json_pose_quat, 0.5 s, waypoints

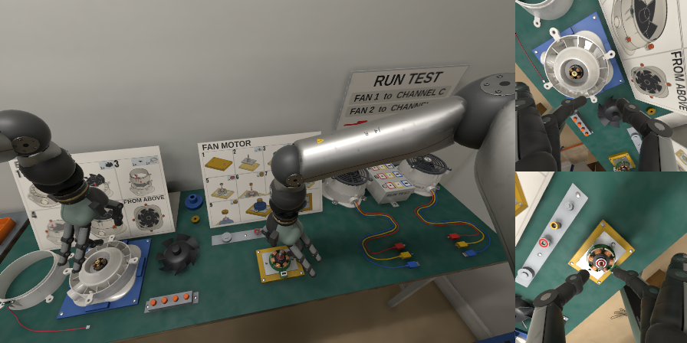R 432 -68 95, -1 -3 -100, -57 -82 3, 35, tips 0 -27 145, 23 100 132, 0 26 146, -23 102 129. L 446 399 159, 0 0 -100, 94 -34 0, 43, tips 0 32 145, 23 -101 130, 0 -29 147, -23 -101 130. Base. Camera 138 2 657, 74 0 -68, 0 -100 0
{"right": {"position": [0.432, -0.068, 0.095], "rotation": [0.014, 0.954, -0.300, -0.002], "gripper": 0.035, "thumb": [0.000, -0.027, 0.145], "index": [0.023, 0.100, 0.132], "middle": [0.000, 0.026, 0.146], "ring": [-0.023, 0.102, 0.129]}, "left": {"position": [0.446, 0.399, 0.159], "rotation": [0.002, 0.819, 0.573, 0.001], "gripper": 0.043, "thumb": [0.000, 0.032, 0.145], "index": [0.023, -0.101, 0.130], "middle": [0.000, -0.029, 0.147], "ring": [-0.023, -0.101, 0.130]}, "base": [0.000, 0.000, 0.000]}

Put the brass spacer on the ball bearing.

{"right": {"position": [0.504, -0.052, 0.092], "rotation": [0.009, 0.954, -0.300, 0.000], "gripper": 0.030, "thumb": [0.000, -0.025, 0.145], "index": [0.023, 0.103, 0.129], "middle": [0.000, 0.025, 0.147], "ring": [-0.023, 0.102, 0.130]}, "left": {"position": [0.446, 0.400, 0.159], "index": [0.023, -0.103, 0.130], "ring": [-0.023, -0.103, 0.130]}}
